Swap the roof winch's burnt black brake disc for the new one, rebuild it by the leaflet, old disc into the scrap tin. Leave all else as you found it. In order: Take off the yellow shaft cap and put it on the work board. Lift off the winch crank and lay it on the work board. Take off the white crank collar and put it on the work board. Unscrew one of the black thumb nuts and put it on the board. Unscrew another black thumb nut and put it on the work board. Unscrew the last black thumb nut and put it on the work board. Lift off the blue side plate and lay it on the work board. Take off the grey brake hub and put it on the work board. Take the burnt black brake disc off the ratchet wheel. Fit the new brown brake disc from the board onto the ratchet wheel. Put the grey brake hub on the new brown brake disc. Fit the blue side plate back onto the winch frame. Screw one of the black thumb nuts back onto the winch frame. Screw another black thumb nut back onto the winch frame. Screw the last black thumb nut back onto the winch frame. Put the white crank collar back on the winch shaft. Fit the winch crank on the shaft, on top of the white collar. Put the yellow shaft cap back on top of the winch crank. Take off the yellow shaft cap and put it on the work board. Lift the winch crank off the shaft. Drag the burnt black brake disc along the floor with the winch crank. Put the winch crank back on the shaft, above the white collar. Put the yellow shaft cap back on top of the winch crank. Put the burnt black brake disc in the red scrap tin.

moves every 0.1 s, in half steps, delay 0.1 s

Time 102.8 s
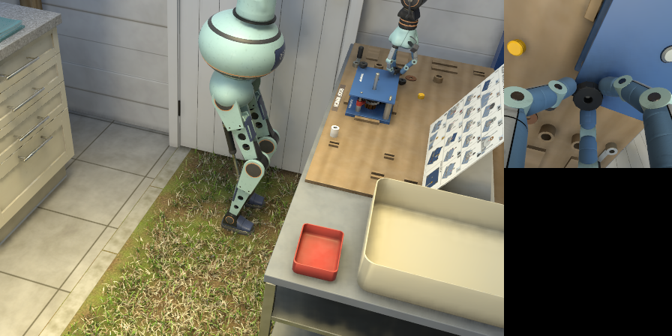C537 R639702676500600500407500537026t500479647i518510647m482510647e580587713

R500500500500472500500t500505497i493496496m507496496
R500502500500440500500t500509495i488492493m513493493
R500500500500406500500t500512495i486491492m515492492
R500500500500394500500t500510495i488492493m514494493
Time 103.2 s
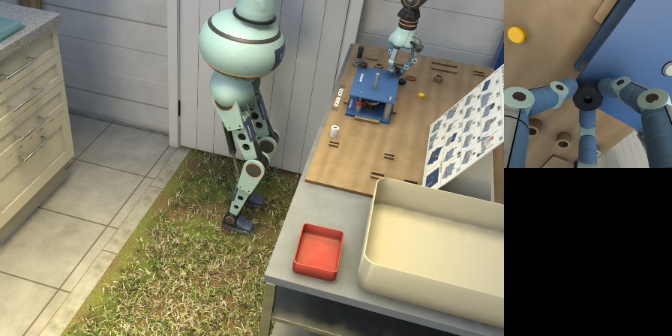C537 R639702675500600500401500512023t500480647i516510647m483509647e580587713

R500500500500392500500t500511495i487492492m515493492
R499498502502388501500i487492493
R500498500502388501500
R500498500501390498500m514493493
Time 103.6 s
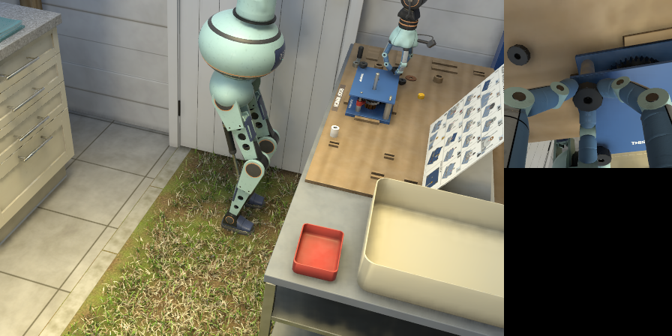C537 R639702676500600499417500444022t500481646i516509646m483509646e580587713

R500498500501390498500
R500498500500390500500
R500498500500392500500
R500498500500390500500
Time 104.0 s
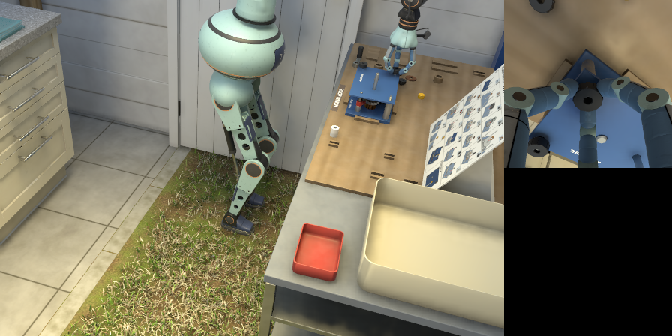C537 R639702676500600500485500401022t500481646i516509646m483509646e580587713

R498498499502388501500
R500498500502388501500
R500498500500390500500
R500498500501392498500
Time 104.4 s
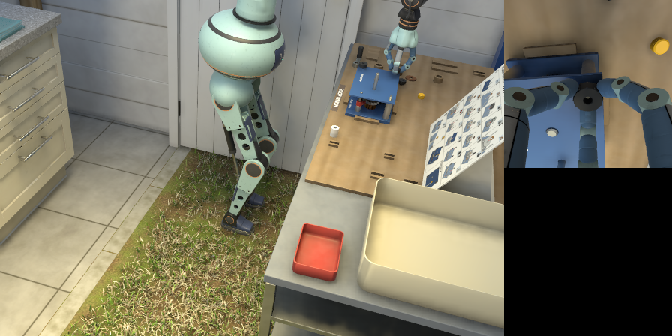C537 R639702676500600500571500429022t500481646i516509646m483510646e580587713

R500498500500390500500
R500498500500390500500
R500498500500390500500
R501498498502390501500
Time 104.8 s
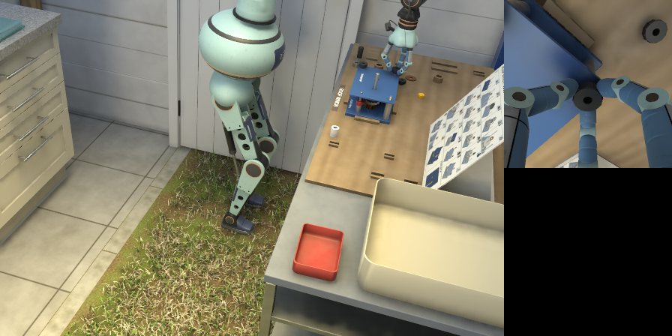C537 R639702676500600500600500503022t500481646i516509646m483509646e580587713

R501498498502390501500
R500498500500390500500
R500498500500390500500
R500498500500390500500
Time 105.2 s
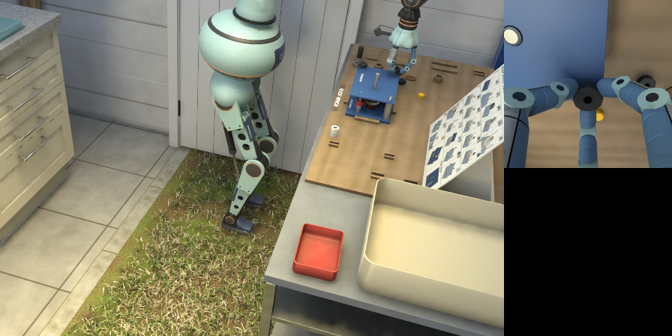C537 R639701676500600500565500576022t500481646i516509647m484510646e580587713

R500498500501390498500
R500498500501392498500
R500498500500390500500
R500498500500390500500
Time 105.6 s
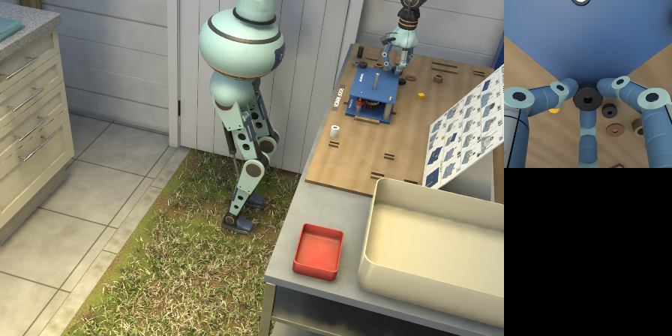C537 R639701676500600500499500600022t500481646i516509647m484510646e580587713

R500498500500396500500
R500498500500436500500
R500498500500476500500
hold
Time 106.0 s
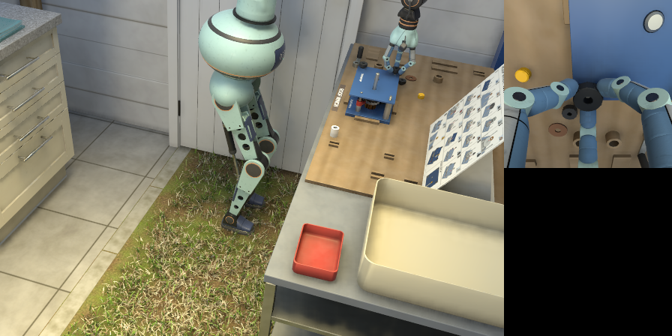C537 R639701676500600500428500570022t500481646i516509647m483510646e580587713

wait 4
R500496500
hold
hold
Rt500508497i489495495m511494495
R500498500500502500500t500503499i496498499m504498499
R500498500500508500500t500499500i501500500m499500500
